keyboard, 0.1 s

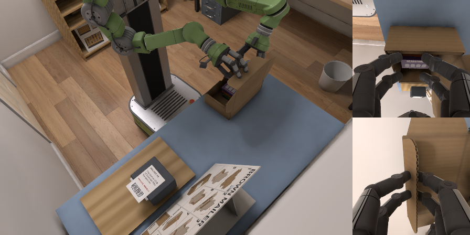R 175 749 633, 69 24 -69, -17 97 17, 0, tips 19 -7 145, 18 7 146, -18 7 146, -18 -7 145. L 218 848 752, -41 82 -40, 70 0 -71, 30, tips 19 24 146, 18 -22 146, -18 -23 147, -18 23 147. Base. Camera 939, -8 85 52, 100 9 0

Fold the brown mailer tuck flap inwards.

R> f3 s2 k1 l1 L> x1
